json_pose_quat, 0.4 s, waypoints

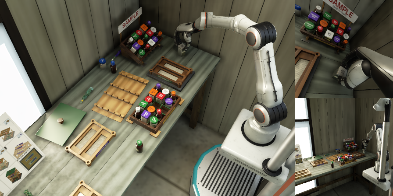R 686 -325 77, 0 0 -100, 95 -31 0, 36, tips 21 38 176, 34 95 178, 9 95 177, -14 57 91, -30 56 82. Base. Camera 104 950 1288, 35 -52 -78, -84 -55 -1
{"arm": {"position": [0.686, -0.325, 0.077], "rotation": [0.000, -0.809, -0.588, -0.001], "gripper": 0.036, "thumb": [0.021, 0.038, 0.176], "index": [0.034, 0.095, 0.178], "middle": [0.009, 0.095, 0.177], "ring": [-0.014, 0.057, 0.091], "little": [-0.030, 0.056, 0.082]}, "base": [0.000, 0.000, 0.000]}

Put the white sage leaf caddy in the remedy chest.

{"arm": {"position": [0.686, -0.325, 0.099], "gripper": 0.020, "thumb": [0.022, 0.055, 0.172], "index": [0.033, 0.086, 0.176], "middle": [0.008, 0.086, 0.175], "ring": [-0.015, 0.057, 0.085], "little": [-0.029, 0.057, 0.077]}}
